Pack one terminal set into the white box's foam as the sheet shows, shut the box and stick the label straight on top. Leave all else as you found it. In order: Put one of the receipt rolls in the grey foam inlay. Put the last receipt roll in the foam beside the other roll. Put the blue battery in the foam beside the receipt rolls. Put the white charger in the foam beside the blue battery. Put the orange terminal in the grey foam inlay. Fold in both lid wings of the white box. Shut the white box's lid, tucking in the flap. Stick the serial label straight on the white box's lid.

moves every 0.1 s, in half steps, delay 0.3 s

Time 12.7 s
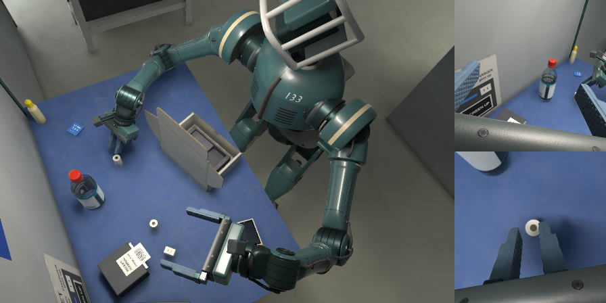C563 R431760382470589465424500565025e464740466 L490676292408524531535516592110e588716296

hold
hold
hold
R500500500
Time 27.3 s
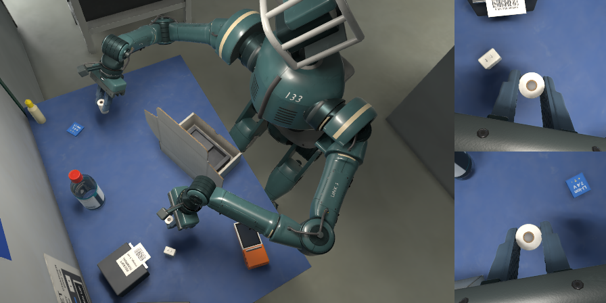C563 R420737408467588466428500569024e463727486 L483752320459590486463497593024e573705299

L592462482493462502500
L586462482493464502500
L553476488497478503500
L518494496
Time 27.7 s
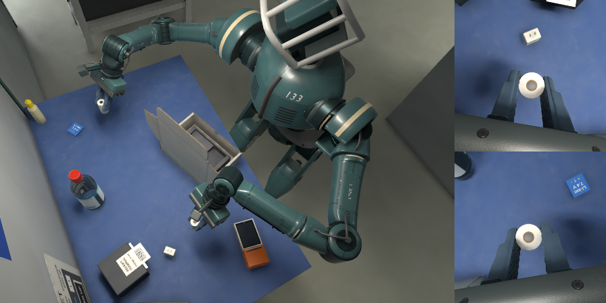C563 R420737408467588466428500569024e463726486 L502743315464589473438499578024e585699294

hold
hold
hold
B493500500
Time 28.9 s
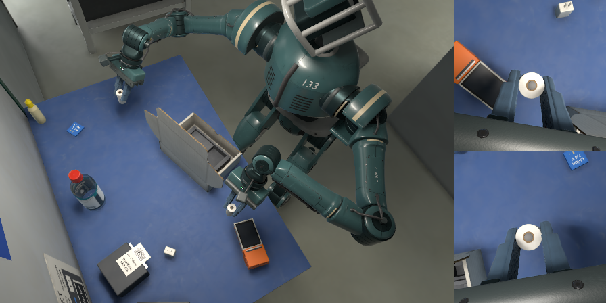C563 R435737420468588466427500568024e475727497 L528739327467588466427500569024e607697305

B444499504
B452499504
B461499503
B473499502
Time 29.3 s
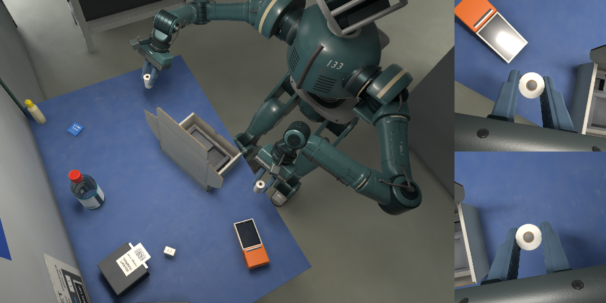C563 R455737438468588465426500567024e494727514 L549738346468588466427499568024e629697325

B486500501
R497502497501500498500
hold
hold
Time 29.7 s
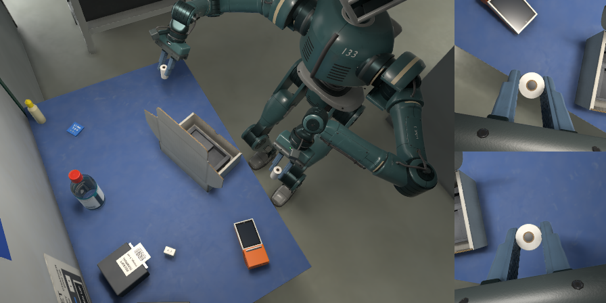C563 R466737448468588465426500567024e506727526 L561738356468588465426499567024e642697337

hold
hold
hold
L463508515
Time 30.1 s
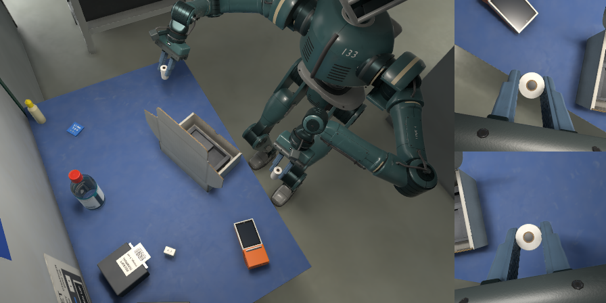C563 R466737447469588465426500567024e507727526 L560739356468588465426500567024e643697338

L427516530
L411522538
L411522538500500500500
L415524535
L413526532
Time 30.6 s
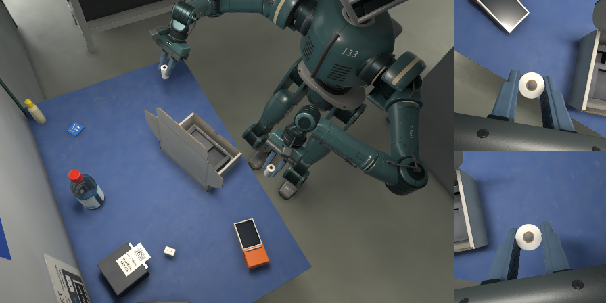C563 R466737447469588465426500567024e507727526 L553740359468588465426500567024e635698339

L413530532
L414532530
L416538525
L420546519
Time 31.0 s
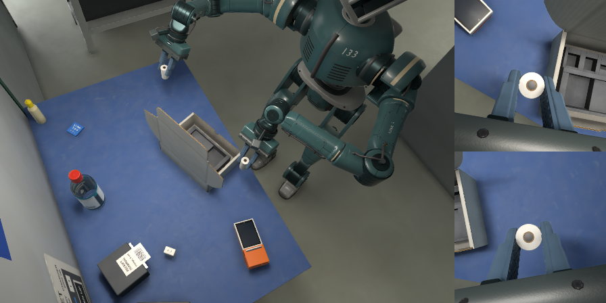C563 R466737447469588465426500567024e507727526 L534746367469589465426500567024e615700347

L432556509500500500500
L446560497
L464562488
L478554484499500502500
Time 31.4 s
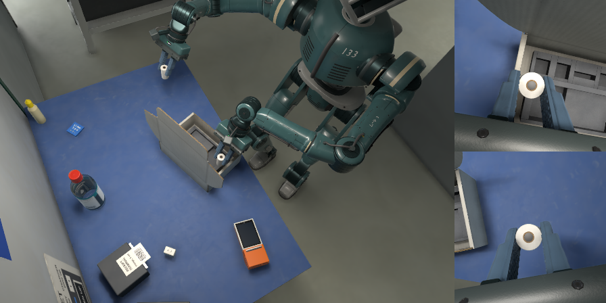C563 R466737447469588465426500567024e507727526 L516754373469589466426500567024e600704358

L489534488
L497512495
hold
hold
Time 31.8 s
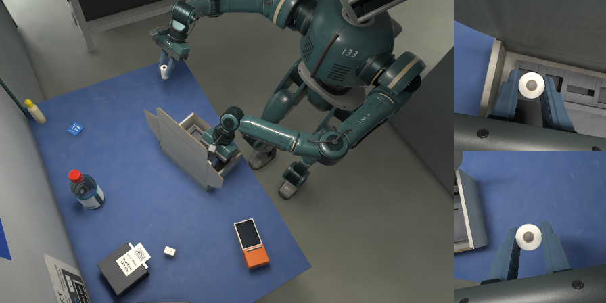C563 R466737447469588465426500567024e507727526 L507767371469589465426500567024e594710365

hold
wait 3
L500512500
L500526500
L500532500
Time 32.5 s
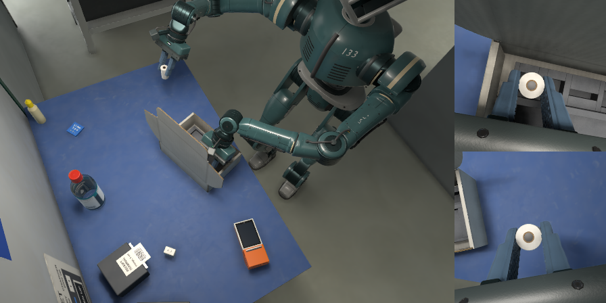C563 R466737447469588465426500567024e507727526 L507768371469588465426500567024e594711365

L500528500
L501526503
L501522503
L500514500
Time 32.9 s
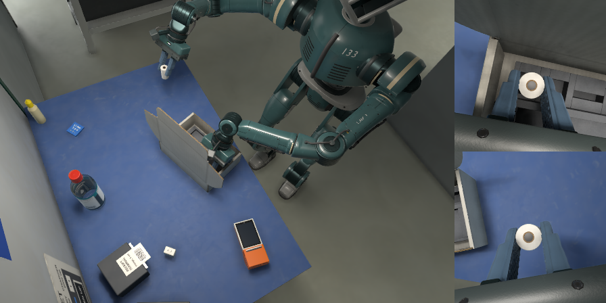C563 R466737447469588465426500567024e507727526 L507773370469588465426500567024e594713366

hold
hold
hold
L500500500500500500510
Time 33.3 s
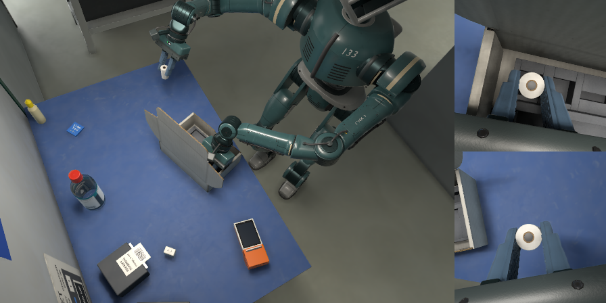C563 R466737447469588465426500567024e507727526 L507777371469588465426500567024e594716366

L500500500500500500505
hold
hold
hold
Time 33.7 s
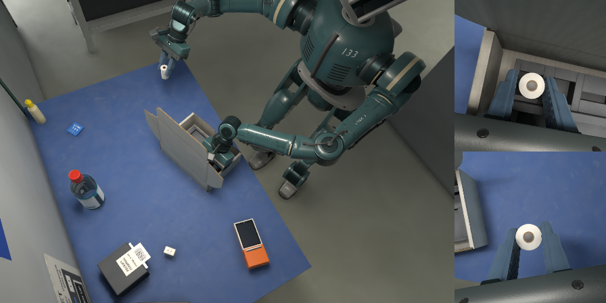C563 R466737447469588465426500567024e507727526 L507777371469588465426500567034e594716366

hold
L500496500
L500492500
L500472500
L502444501
L514424496500500500532
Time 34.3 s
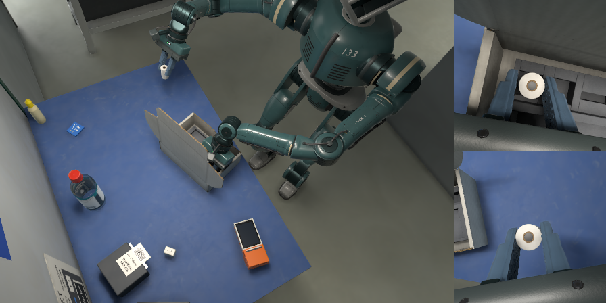C563 R466737447469588465426500567024e507727526 L507777371469588465426500567029e594715366

L536420487
L558432477e548460446
L577448471
L589464469
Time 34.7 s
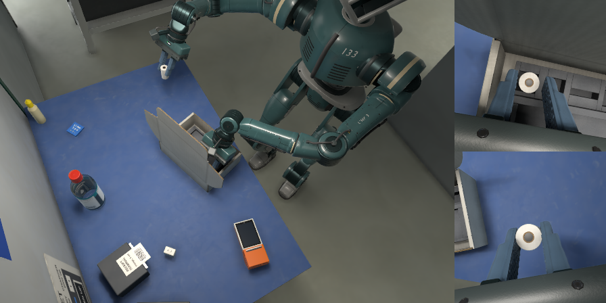C563 R466737447469588465426500567024e507727526 L508766371469588465426500567031e595710363

L593474468
L596478465
L597482463
L597486463
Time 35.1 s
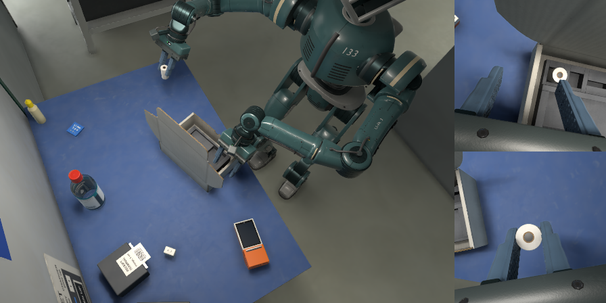C563 R466737447469588465426500567024e507727526 L523754365468588465426500567061e608704351

L598488465
L576492475
L536498487
hold
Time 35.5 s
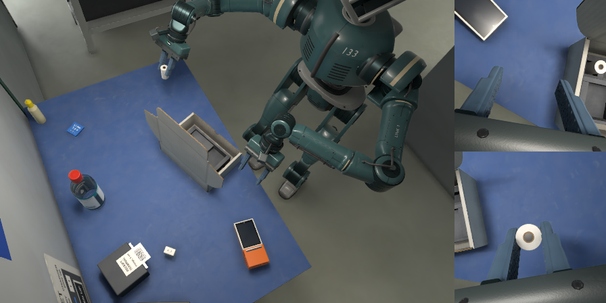C563 R466737447469588465426500567024e507727526 L544750357468588465426500567061e628702341

hold
hold
Re496490507
Re493466521 Le500494500
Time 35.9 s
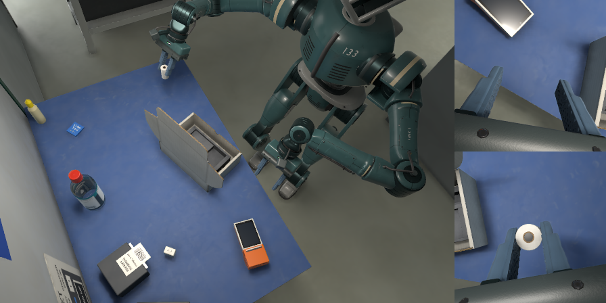C563 R466737447469588465426500567024e507727526 L554749354468588465426500567061e638701339

Re494448532
Re495446528
Re496450524
Re497452520
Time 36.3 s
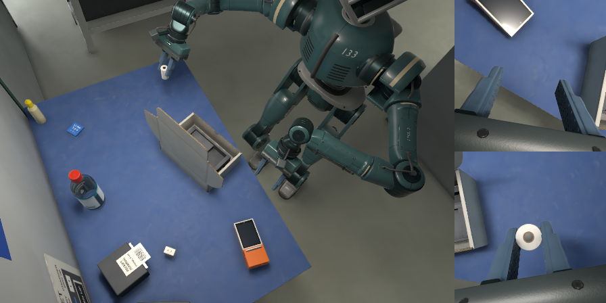C563 R466737447469588465426500567024e506724528 L554749354469588465426500567061e638701339

Re499456516
Re499460515
Re500464513
Re501468511
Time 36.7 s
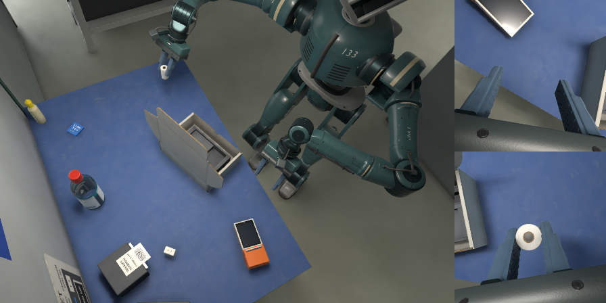C563 R466737447469588465426500567024e505713534 L554749354469588465426500567061e638701339

Re501474509
Re499476502
R499500502e501480504
Re499480502
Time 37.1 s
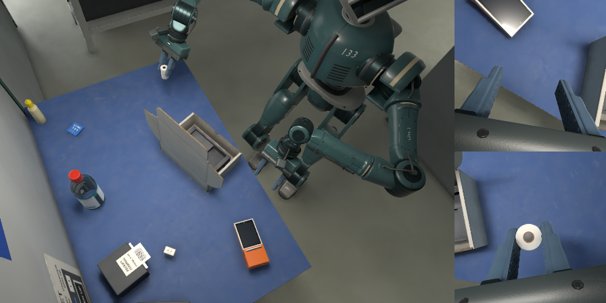C563 R466737447469588465426500567024e505704536 L554749354469588465426500567061e638701339

hold
hold
hold
R510514457501500498500
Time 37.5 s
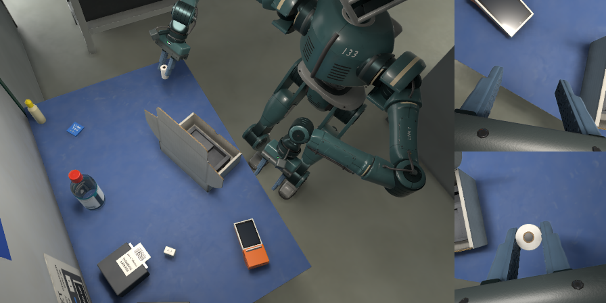C563 R466737447469588465426500567024e505700537 L554749354469588465426500567061e638701339

R520526414499502496500e465518429
R531528396501502496500e461516409
R536518400501500498500
R545514403501500498500
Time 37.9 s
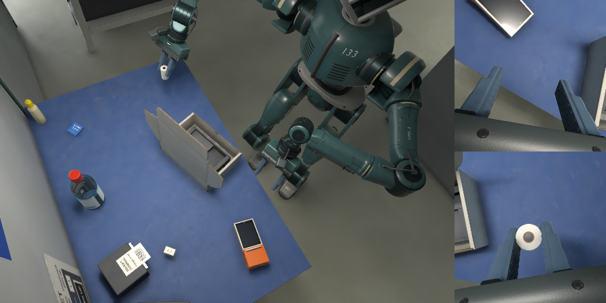C563 R467738444470589465426501567024e504700534 L554749354469588465426500567061e638701339

R549514405
R553516406
R556518409
R557522412499500502500
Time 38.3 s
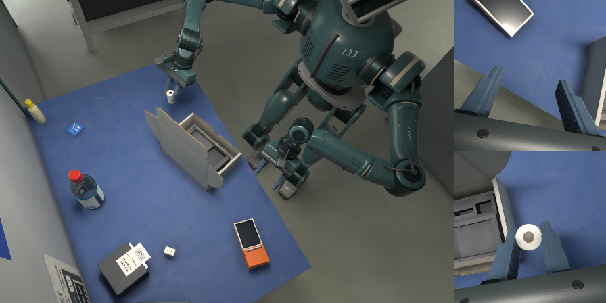C563 R474743422472590466426502567024e496704515 L554749354469588465426500567061e638701339

R556528413499500504500
R556536415e512514415
R555542417497498503500
R547550423496498505500
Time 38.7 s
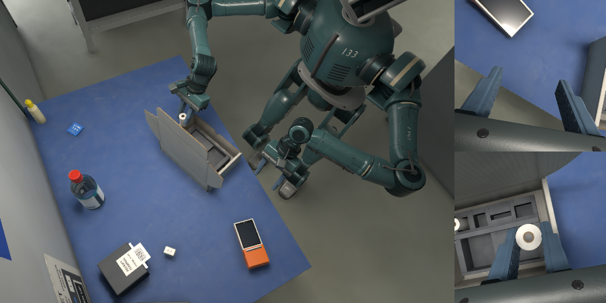C563 R486747402472590466426502568024e495708494 L554749354469588465426500567061e638701339

R537560434
R515562450
R495558471499498502500
R492538487
